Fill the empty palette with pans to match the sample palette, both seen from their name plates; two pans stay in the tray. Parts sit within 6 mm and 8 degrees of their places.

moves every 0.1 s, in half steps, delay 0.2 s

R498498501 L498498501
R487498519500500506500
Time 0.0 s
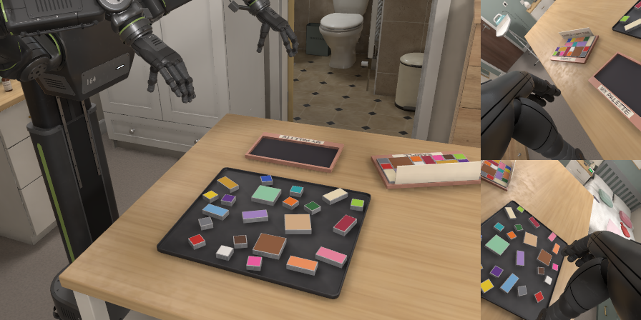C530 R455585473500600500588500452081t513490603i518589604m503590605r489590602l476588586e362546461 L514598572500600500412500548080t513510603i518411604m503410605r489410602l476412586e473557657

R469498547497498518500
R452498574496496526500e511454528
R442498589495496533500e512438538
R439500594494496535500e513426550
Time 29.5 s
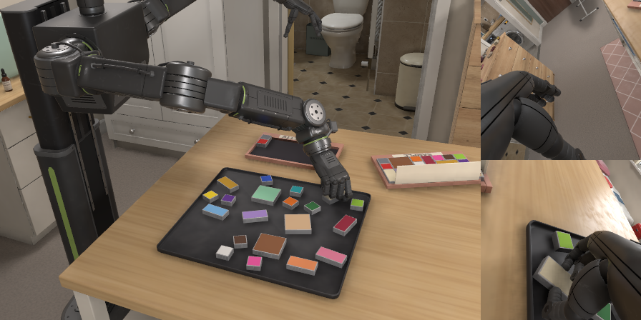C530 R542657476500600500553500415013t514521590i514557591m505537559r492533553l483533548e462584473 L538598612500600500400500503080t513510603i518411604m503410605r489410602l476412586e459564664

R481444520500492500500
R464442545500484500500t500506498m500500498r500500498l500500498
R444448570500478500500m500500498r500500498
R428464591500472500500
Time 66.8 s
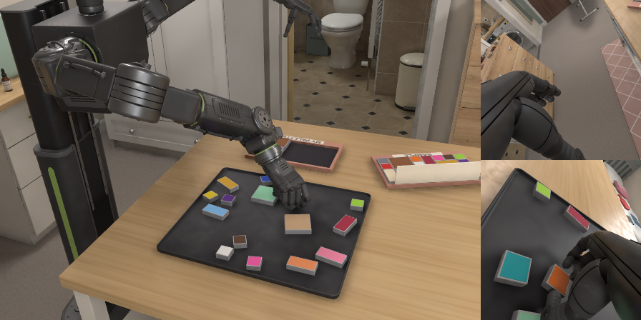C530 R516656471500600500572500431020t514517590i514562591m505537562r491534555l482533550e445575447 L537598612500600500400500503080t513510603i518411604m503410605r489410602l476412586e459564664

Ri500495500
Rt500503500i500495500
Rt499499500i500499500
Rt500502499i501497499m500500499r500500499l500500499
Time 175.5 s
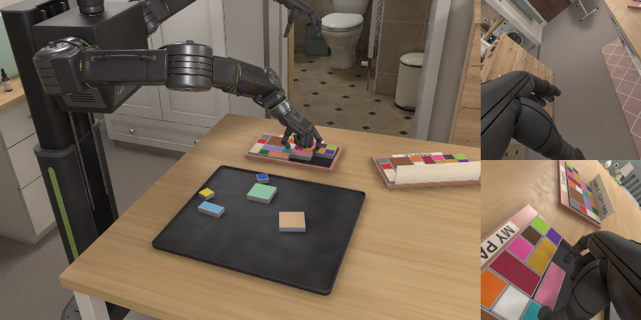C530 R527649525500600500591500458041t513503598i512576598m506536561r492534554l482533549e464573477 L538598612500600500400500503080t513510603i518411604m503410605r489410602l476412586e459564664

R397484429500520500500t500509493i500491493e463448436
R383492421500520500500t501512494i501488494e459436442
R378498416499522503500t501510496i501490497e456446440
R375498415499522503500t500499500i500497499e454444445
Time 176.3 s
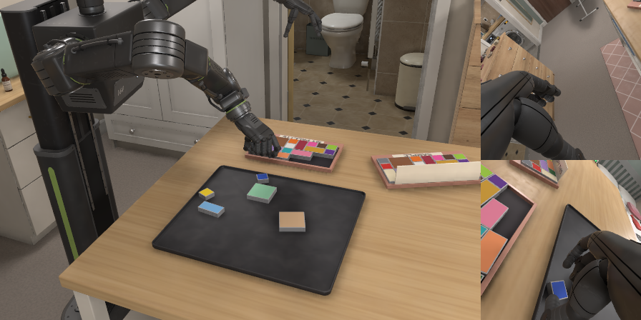C530 R496644504501600500581499441022t513515591i514562591m505537561r492534555l482533549e451558458 L538598612500600500400500503080t513510603i518411604m503410605r489410602l476412586e459564664

R379502420501524502500i500499500e444472453
R387504426499524503500t500503499i500497499m500500499r500500499l500500499
R410514440499520503500t501500500i500499500m500500501r500499500l501500500
R431524454499516503500t501501500i500501500r500500501
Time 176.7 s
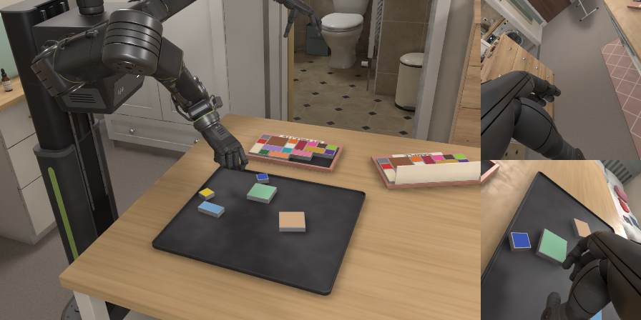C530 R477645491501600501573499432021t513516590i514561591m505536562r492534555l482533550e441553449 L537598612500600500400500503080t513510603i518411604m503410605r489410602l476412586e459564664

R458524471499512503500m500500501r500500501l500500501
hold
hold
hold
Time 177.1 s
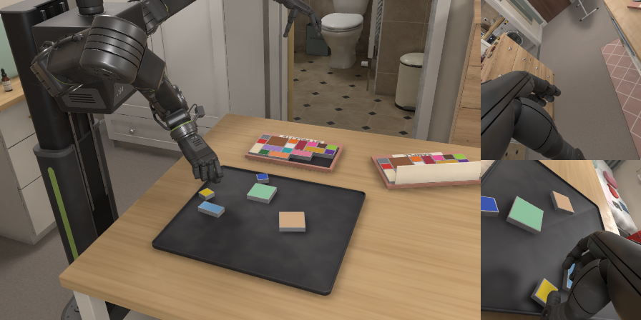C530 R467648484501600500567500426019t514517590i514561591m505536563r492534556l482533550e438556445 L537598612500600500400500503080t513510603i518411604m503410605r489410602l476412586e459564664

hold
R497522499
R497542499
R497550499
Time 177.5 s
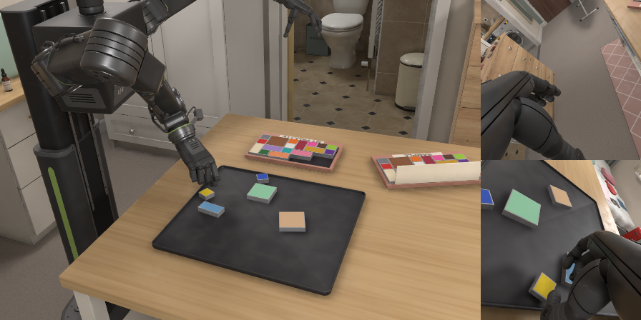C530 R467649484500600500567500425019t514517590i514561591m505536563r492534556l482533550e439556445 L537598612500600500400500503080t513510603i518411604m503410605r489410602l476412586e459564664

R497544497
R497528499
R497518499
R497508499
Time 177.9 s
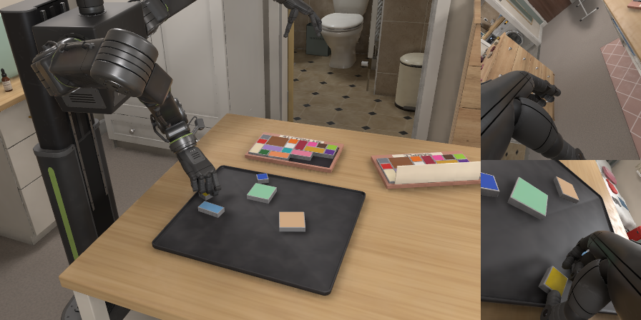C530 R467656484500600500566500425019t514517590i514561591m505536563r492534556l482533550e442562446 L538598612500600500400500503080t513510603i518411604m503410605r489410602l476412586e459564664

hold
Rt500502501i500498501
Rt500504501i500495501
Rt500504501
Rt500504501i501494500
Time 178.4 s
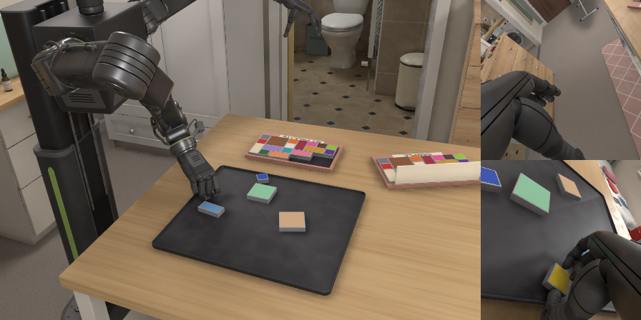C530 R466656484500600500567500425018t514518590i514560592m505536563r492534556l482533550e442562446 L537598612500600500400500503080t513510603i518411604m503410605r489410602l476412586e459564664

Rt500499500i501498499
Rt500502499i501496498m500500498r500500499l500500499
Rt500504498i501494496m500500497r500500497l500500498
Rt500506499i501494497l501500498
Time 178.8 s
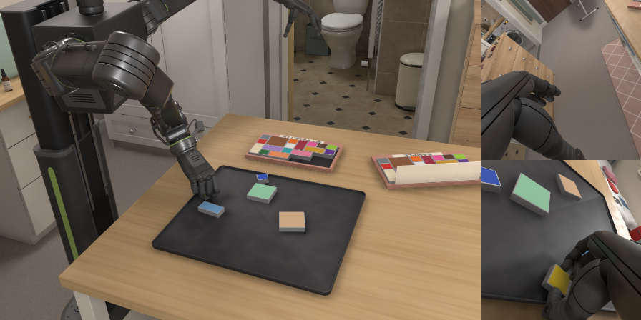C530 R466656484500600500566500425014t514520590i515557592m505536563r492534556l482533550e442563446 L537598612500600500400500503080t513510603i518411604m503410605r489410602l476412586e459564664

R499500498t500506498i501492497m500500497l501500498
R499490498r500500498l501500498
R499478498m500500497r500500498
R506460505500496500500t500506498r500500498l500500498
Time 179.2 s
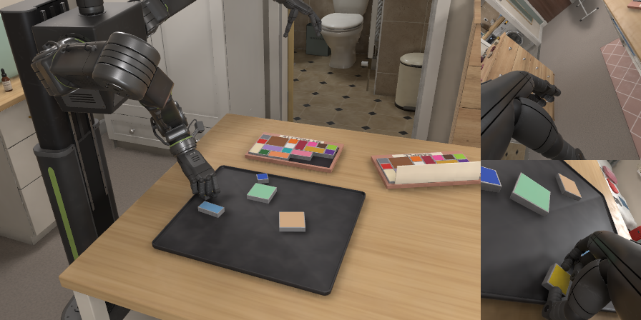C530 R466656484500600500566500425013t514521590i514557592m505537559r492534553l483533548e442562446 L537598612500600500400500503080t513510603i518411604m503410605r489410602l476412586e459564664

R518448511500494500500
R542444527500488500500m500500497r500500498l500500498
R567448542500484500500
R590464556500480500500
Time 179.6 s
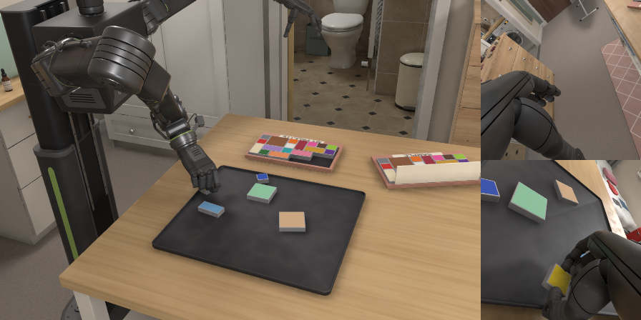C530 R468650485500600500568500427013t514521590i514557592m505536557r492534551l482533546e440557446 L537598612500600501400500503080t513510603i518411604m503410605r489410602l476412586e459564664

R604478566500478500500m500501498r500501498l500501498
R612490570502478499500
R615496573502478499500
R615498573502478499500e553508571
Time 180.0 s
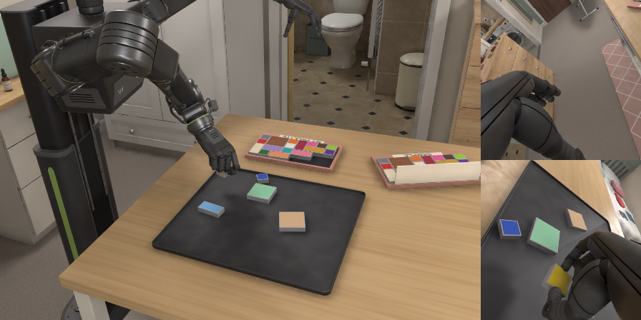C530 R482645493499600499575500434013t514521591i514557592m505537553r492534549l482534544e446554455 L537598612500600501400500503080t513510603i518411604m503410605r489410602l476412586e459564664

R617498573501476497500r500501499l500501500e552512572
R615498573501476497500e548516573
R615500573501476497500e547528571
R610506571501476497500e542548556
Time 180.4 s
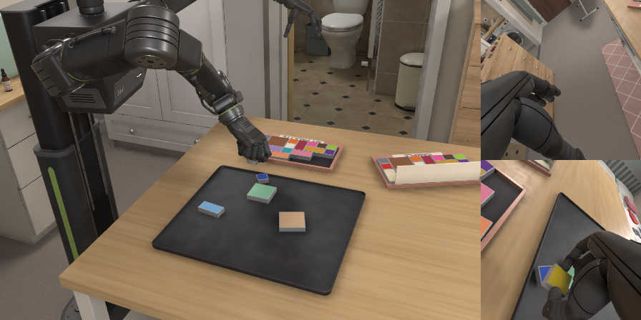C530 R501645505499600499583501444013t514521591i514556592m505538553r492535547l482534543e455555466 L538598612500600501400500503080t513510603i518411604m503410605r489410602l476412586e459564664

R601514563501478497500e538568541
R577526547501480497500e530580524
R551536530501484497500e519576509
R528530515e511556503
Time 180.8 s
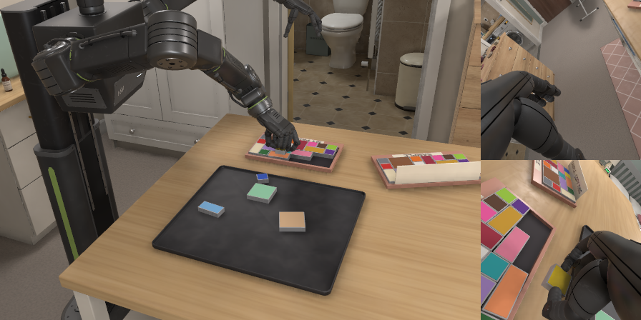C530 R518646516499600499589501454013t514521591i514556592m505538553r492535547l482535543e461564473 L538598612500600501400500503080t513510603i518411604m503410605r489410602l476412586e459564664

R512520505501494497500
hold
hold
hold
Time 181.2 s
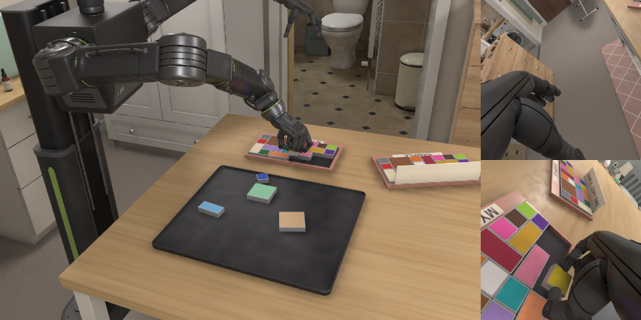C530 R523650519499600500591500460013t514521591i514556592m505538553r492535547l482535543e462571473 L537598612500600501400500503080t513510603i518411604m503410605r489410602l476412586e459564664

hold
R496508499
R496516499i501493498r499501499e501522497
R496520501e501528497
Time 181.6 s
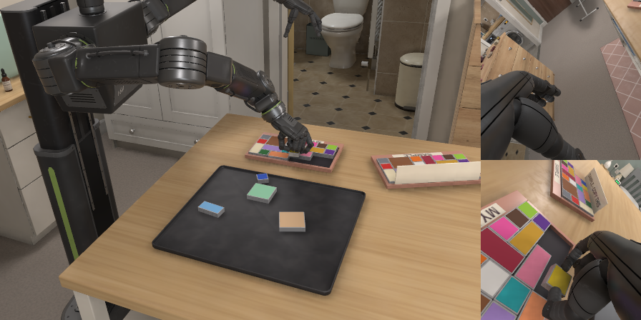C530 R523651519500600500592500460013t514521591i514556592m505538553r492535547l482535543e462571473 L537598612500600500400500503080t513510603i518411604m503410605r489410602l476412586e459564664

R499518503e501532497
R501514504
R499510503
R494506502
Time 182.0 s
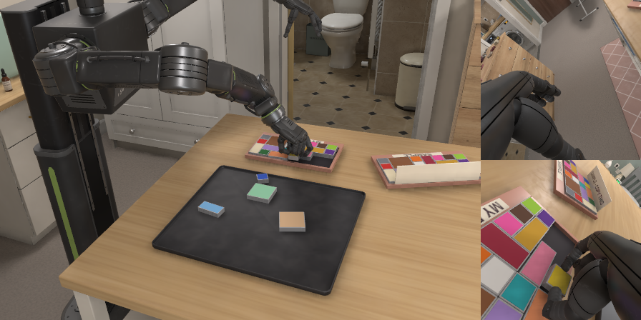C530 R523654520500600500592500460013t514521591i514557592m505538553r491536547l482535543e462576473 L537598612500600500400500503080t513510603i518411604m503410605r489410602l476412586e459565664

R492504502
hold
Rt500505498i501494498
Rt500501499i500498499
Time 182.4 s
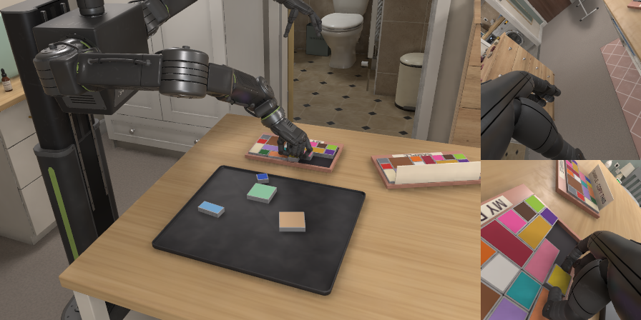C530 R523654520500600500592500460013t514521590i514557592m505538553r491536547l482535543e462576473 L537598612500600500400500503080t513510603i518411604m503410605r489410602l476412586e459565664

Rt500499500i500501500
Rt500498501
Rt500497501i500501500
Rt500496501i500502500
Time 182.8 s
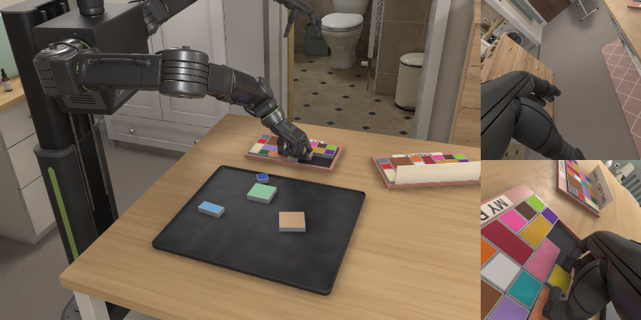C530 R523655520500600500592500460015t514521590i514558593m505538553r491536547l482535543e462577473 L537598612500600500400500503080t513510603i518411604m503410605r489410602l476412586e459565664

Rt500496500i500503499
Rt500496500
Rt500496501i500501500
hold
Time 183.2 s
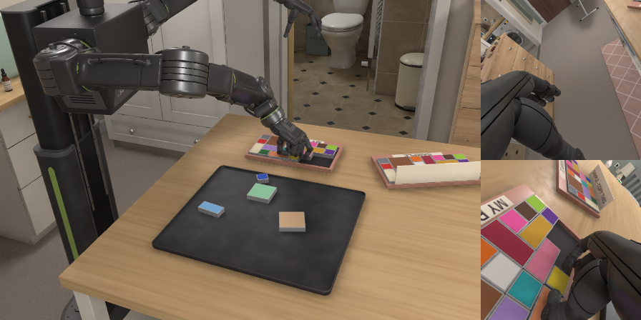C530 R523655520500600500592500460019t514517590i514561592m505538553r491536547l482535543e462577473 L537598612500600500400500503080t513510603i518411604m503410605r489410602l476412586e459565664

hold
R497492499
R497480497t500499501
R491464490499494498500t499499501
R482454483500488500500t500502500m500499504r500500501l500499503
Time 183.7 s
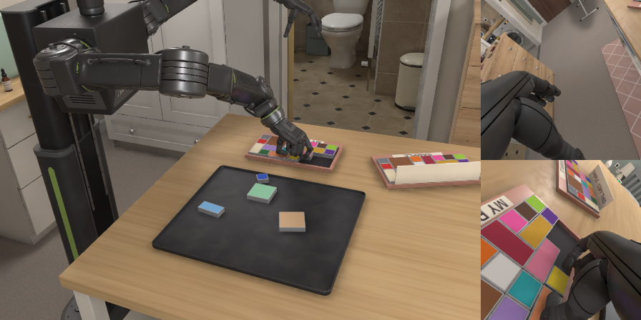C530 R523654520500600500592500460022t514515591i514561592m505538553r491536547l482535543e462576473 L538598612500600500400500503080t513510603i518411604m503410605r489410602l476412586e459565664

R464452463500476500500i500500499m500500505r500498505
R446458446500466500500t500502499i500501499m500500505r500499504l501498503
R428470430500458500500m500500505r500499505l501498503
R419484420500454500500m500500504r500499504
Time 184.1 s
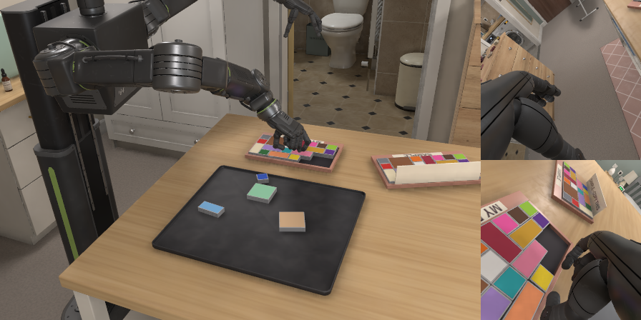C530 R519647516500600500595500470020t514517591i514561591m505537557r491535550l482534546e458570465 L538598612500600500400500503080t513510603i518411604m503410605r489410602l476412586e459565664

R416494419501452502500m500500503r500499504
R422504424501452502500m500500502r500500502l500500501
R435516438501456502500r500500501
R453524456501464502500r500500501l500500501e442526440
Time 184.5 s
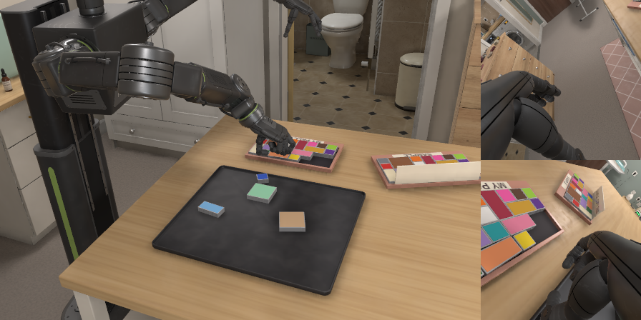C530 R506645504501600500600499494020t514517590i514562591m505537562r491534555l482532548e445567448 L537598612500600500400500503080t513510603i518411604m503410605r489410602l476412586e459565664

R471522473500476500500
Rl501501501
hold
hold
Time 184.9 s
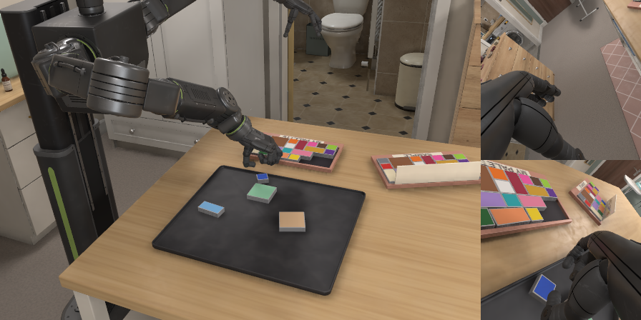C530 R501648499501600500599499510020t514517590i514562591m505537562r491534556l482532549e438571440 L537598612500600500400500503080t513510603i518411604m503410605r489410602l476412586e459564664

hold
hold
R499520498
R500540500501500502500
R500548500
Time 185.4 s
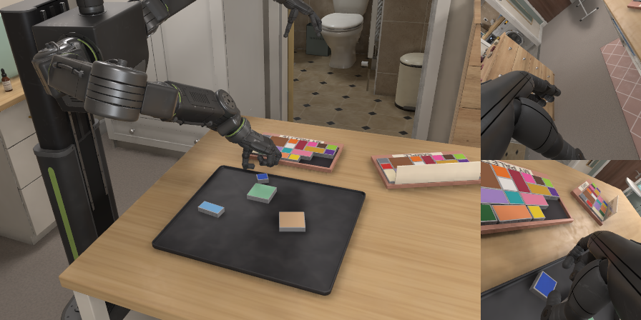C530 R501649498501600500599499511020t514517590i514562591m505537562r491534556l482533550e437571440 L537598612500600500400500503080t513510603i518411604m503410605r489410602l476412586e459564664

R500542500
R499528498
R497518499
hold
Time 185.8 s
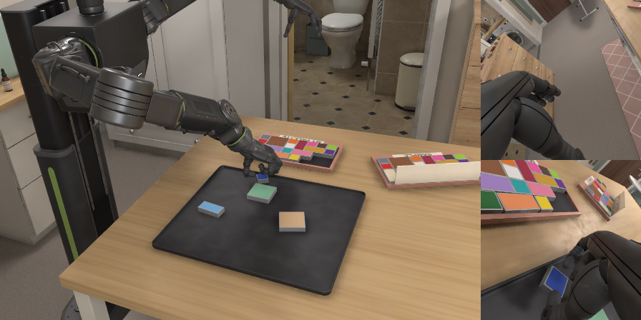C530 R501656499499600500599501511020t514517590i514562591m505537562r491534556l482533550e439576441 L538598612500600500400500503080t513510603i518411604m503410605r489410602l476412586e459564664

hold
hold
Rt500503500i500497500
Rt500505500i500495500
hold
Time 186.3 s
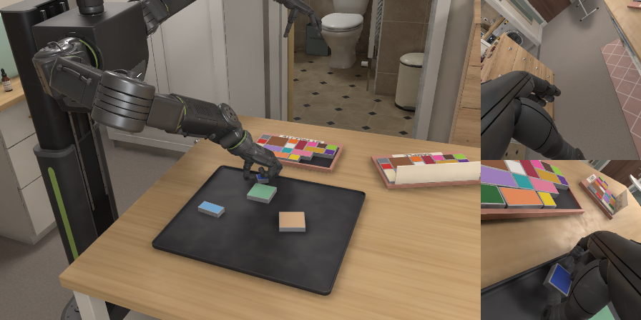C530 R501657499500600500599500511019t514518590i514562591m505537562r491534556l482533550e439576441 L537598612500600500400500503080t513510603i518411604m503410605r489410602l476412586e459564664

Ri501495500
Rt500498500i500499500
Rt500501499i500497499m500500499r500500499l500500499
Rt501504498i501495497m500500497r500500497l500500498
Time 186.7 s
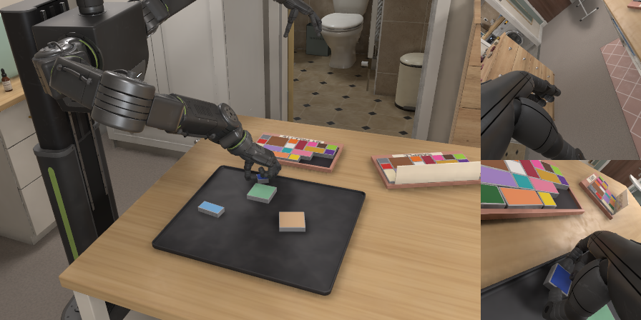C530 R501657499500600500599500511015t514520591i514558592m505537562r491534556l482533550e439576441 L537598612500600500400500503080t513510603i518411604m503410605r489410602l476412586e459564664

Rt501506498
R497498499t501507498i501493498m500500497l501500498
R497488499m500500497r500500498l501500498
R500474500r500500498
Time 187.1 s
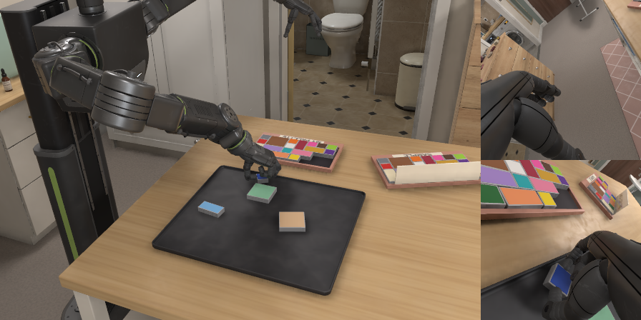C530 R501657499500600500599500511013t514521590i514557591m505537559r491534553l482533548e439576441 L537598612500600500400500503080t513510603i518411604m503410605r489410602l476412586e459564664

R508458504499504498500m500500497r500500498l500500498
R518446511499512498500r500500498l500500498
R542446527500524500500
R567448542500536500500m500500498r500500498l500501498
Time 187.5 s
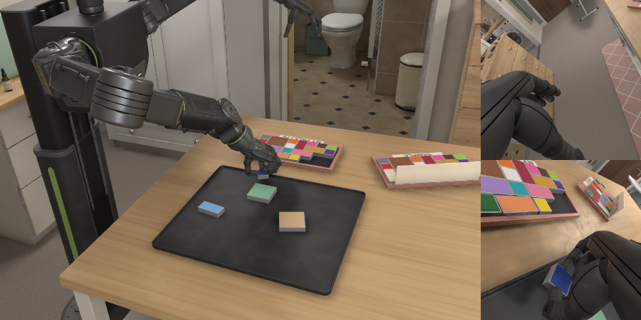C530 R502652499500600500600500509013t514521590i514557592m505537556r492533551l482533545e439574441 L537598612500600501400500503080t513510603i518411604m503410605r489410602l476412586e459564664

R589464558500542500500
R600480567500546500500e589498606
R603496569499548498500t500506498m500501498r500501499l500501499e589512619
R595510565499548498500e579520622
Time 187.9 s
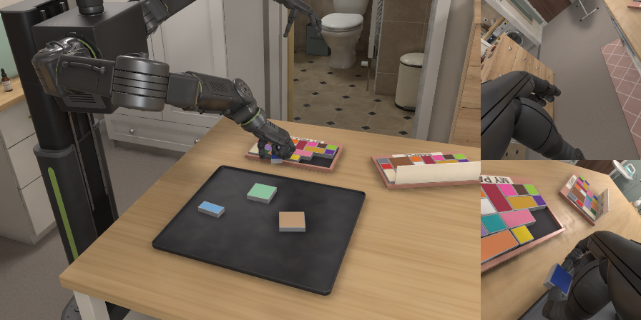C530 R514645507499600500599501488013t514521590i514557592m505537554r492533549l482534544e450571452 L538598612500600501400500503080t513510603i518411604m503410605r489410602l476412586e459564664

R575522552499544498500e562530606
R549534537501536497500
R527528521501524497500r500501499
hold
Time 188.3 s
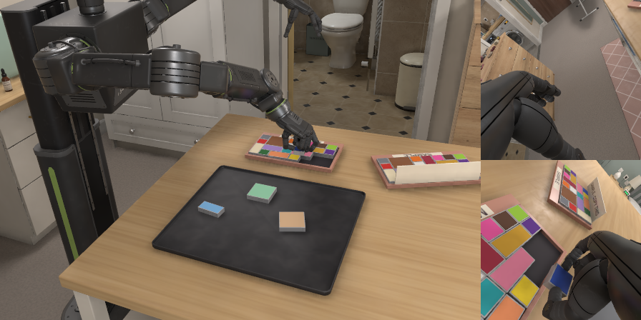C530 R528648516499600500594501465013t514521590i514557592m505538552r492534548l482535543e461575469 L538598612500600501400500503080t513510603i518411604m503410605r489410602l476412586e459564664

hold
R499502498499502498500
R497500499
hold
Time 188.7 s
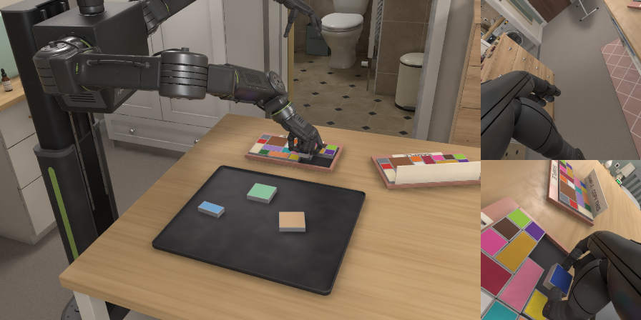C530 R529650517500600500592501460013t514521590i514557592m505538552r492535547l482535543e462577472 L537598612500600501400500503080t513510603i518411604m503410605r489410602l476412586e459564664

R497500499
R497508499
R497516499
R498522501
R501520502
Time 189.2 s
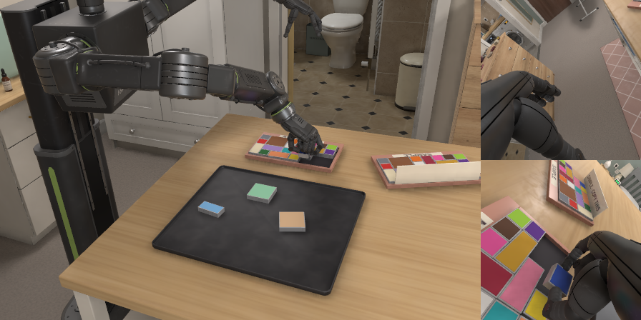C530 R529651517500600500592500460014t514521590i514557592m505538552r492535547l482535543e462578472 L537598612500600500400500503080t513510603i518411604m503410605r489410602l476412586e459564664

hold
R498506501
R494502502
R490502503
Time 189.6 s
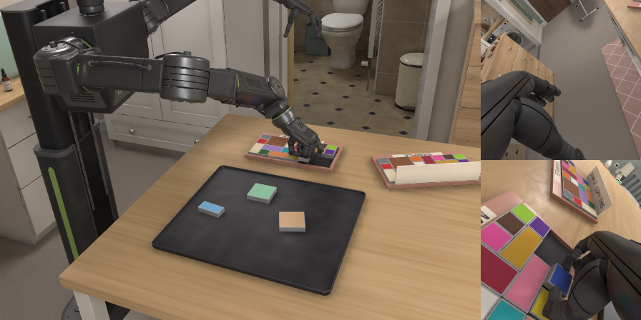C530 R530654517500600500591500460014t514521590i514557592m505538552r492535547l482535543e463579473 L538598612500600500400500503080t513510603i518411604m503410605r489410602l476412586e459564664

hold
R494502500t500504499i501494498r500501500
Rt500501499i500498499
R497500499t500499500i500501500r500499500
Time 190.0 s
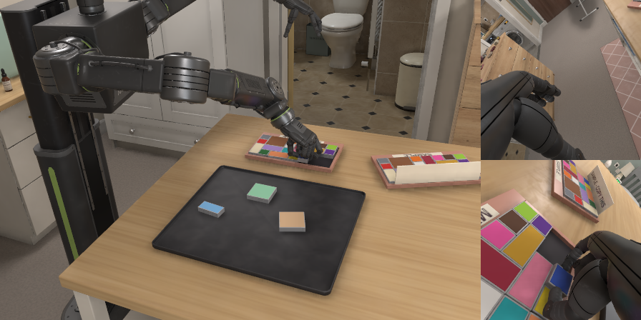C530 R529654518500600500591500460014t514521590i514557592m505538552r492535547l482535543e463579473 L537598612500600501400500503080t513510603i518411604m503410605r489410602l476412586e459564664

Rt500498500i500501500r500499500
R499500498t500497501i500502500
Rt500497501i500502500
Rt500497500
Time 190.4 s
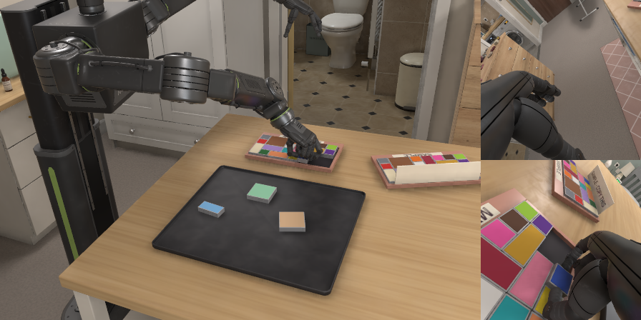C530 R529655518500600500591500460016t514520590i514559592m505538552r492535547l482535543e463580473 L537598612500600500400500503080t513510603i518411604m503410605r489410602l476412586e459564664

hold
Rt500497500
hold
hold
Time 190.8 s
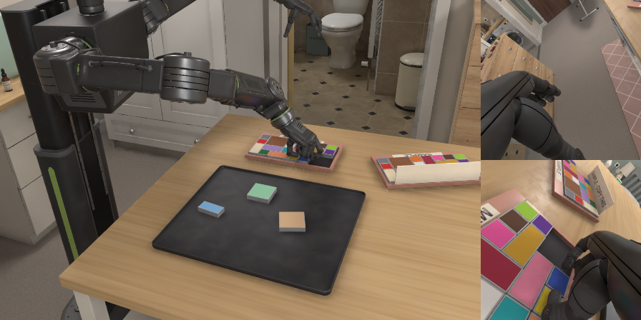C530 R529655518500600500592500460020t514517590i514561592m505538552r492535547l482535543e463580473 L537598612500600500400500503080t513510603i518411604m503410605r489410602l476412586e459564664

hold
R497490499
R497478497t499500501
R493460485499498498500i500501500m500500502r500500501l500500501
R490448468500496500500t499498500i499504499m500499505l501498502
R484450434500490500500t499493500i499509499r500499505l500498504
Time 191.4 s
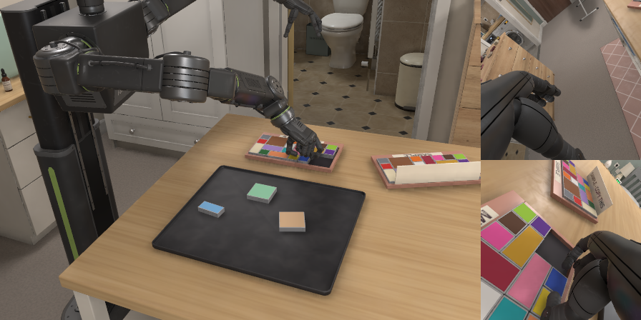C530 R529652517500600500592500460020t513516591i514561592m505538553r492535548l482535543e462578472 L538598612500600500400500503080t513510603i518411604m503410605r489410602l476412586e459564664

R476460403500484500500t500488506i499514506m500500505r500499504l500499503
R470476375500480500500t500490506i499510507m500500505
R465488360500480500500i500506505r500500502l500500501
R463494352500480500500t500497502m500499503l500500501
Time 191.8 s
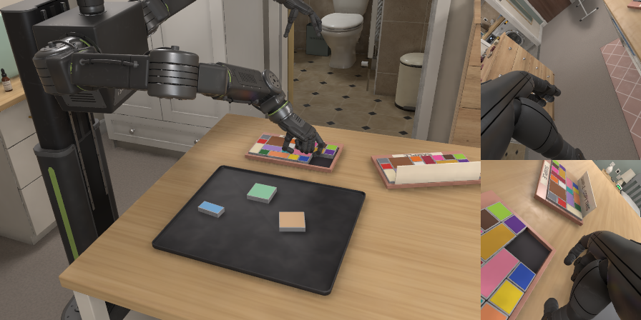C530 R526645505500600500594500466037t513506595i513574597m505537559r492534552l482533547e456573460 L538598612500600500400500503080t513510603i518411604m503410605r489410602l476412586e459564664

R462498349500478500500r500500502l500500501
R462498349501478502500m500500501r500500502l501500503
R462500349501478502500e407492424
R464500356500478500500e410500433
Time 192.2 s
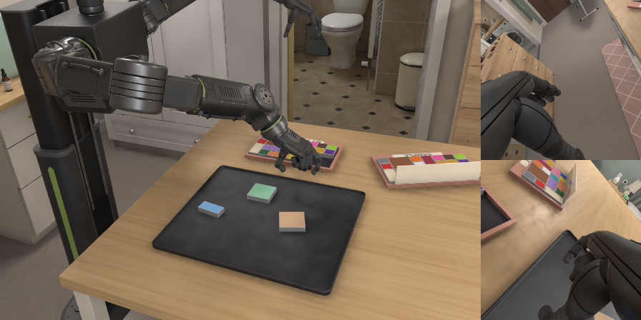C530 R521645482500600500598500478040t513503597i513576598m505536562r492534554l482533548e442572443 L537598612500600500400500503080t513510603i518411604m503410605r489410602l476412586e459564664

R465504366500480500500e418514444
R471514392500482500500e435522457
R479524419500486500500
R487522452500490500500
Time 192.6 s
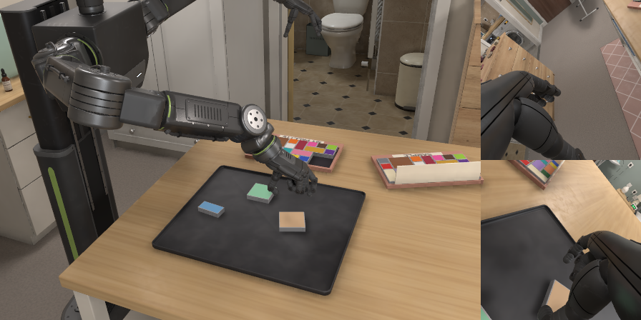C530 R516645461500600500599500489040t513503597i513576598m505537562r492534555l483533550e428573434 L537598612500600500400500503080t513510603i518411604m503410605r489410602l476412586e459564664

R494514475
hold
hold
hold
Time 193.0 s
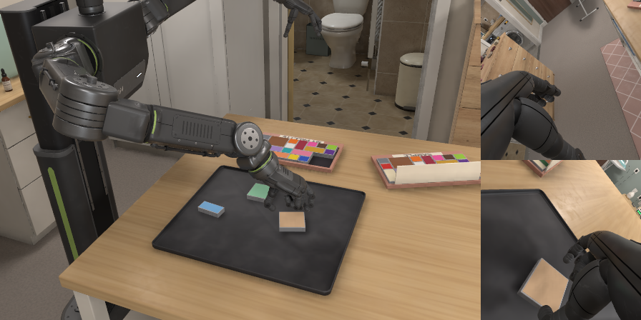C530 R514648455500600500600500493040t513503597i513576598m505537562r492534555l483533550e426575432 L537598612500600500400500503080t513510603i518411604m503410605r489410602l476412586e459564664

hold
R501516497
R505534496
R505542496
R503538497
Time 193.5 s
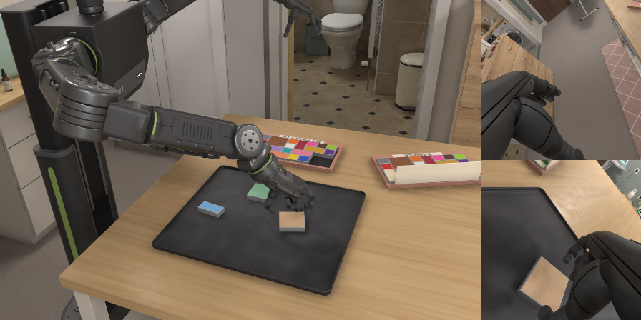C530 R515650454500600500600500493040t513503597i513576598m505537562r492534555l483533550e426576432 L537598612500600500400500503080t513510603i518411604m503410605r489410602l476412586e459564664

R499526498
R497516499
hold
hold
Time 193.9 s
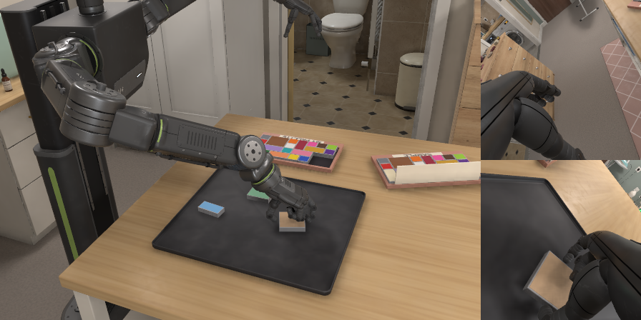C530 R515655454500600500600500493040t513503597i513576598m505537562r492534555l483533550e428578433 L537598612500600500400500503080t513510603i518411604m503410605r489410602l476412586e459564664

hold
Rt500503497i500497497
Rt500505494i500495494
Ri500495494
Rt500502498i500497498
Rt500501503i500497502
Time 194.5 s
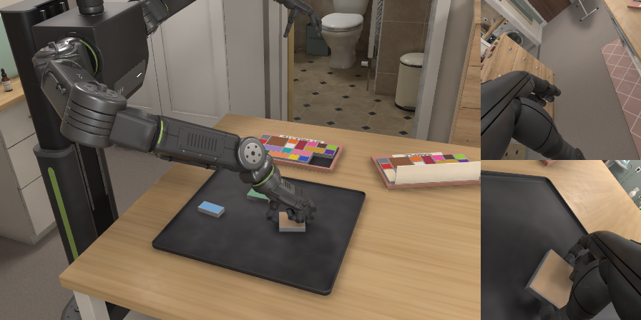C530 R515656454500600500600500493035t513507593i513572594m505537562r492534555l483533550e428579433 L537598612500600500400500503080t513510603i518411604m503410605r489410602l476412586e459564664

Rt500504503i501494502m500500498r500500498l500500498
R497498499t500508501i501492500m500500497
R497488499r500500497l500500498
R498476501m500500497l500500498
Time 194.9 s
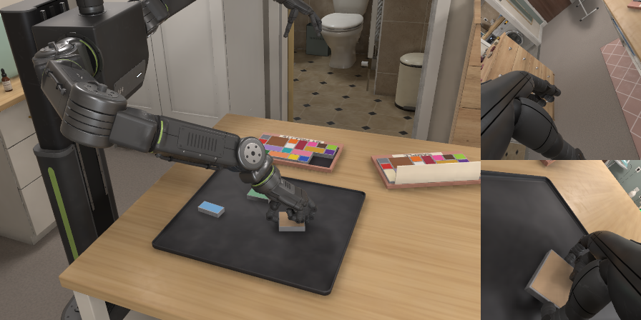C530 R515656454500600500600500493035t513507595i513571595m505537561r492534554l482533549e428579433 L537598612500600500400500503080t513510603i518411604m503410605r489410602l476412586e459564664

R502460508500502500500r500500498
R507448523500504500500m500500497r500500498l500500498
R517448549500508500500r499500498
R530452577500512500500
